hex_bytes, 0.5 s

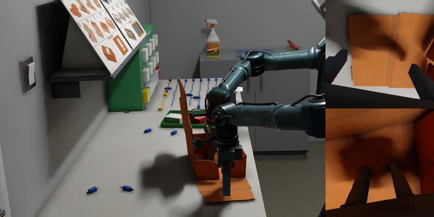R 125 651 1649, -18 98 -1, -8 0 100, 35. L 150 628 1376, -1 100 4, 11 -4 99, 104. Base. Camera 667, -2 28 96, 100 6 0

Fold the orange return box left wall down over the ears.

7E680188E800800800AF77FE7D38C381F7E86170D5800800800
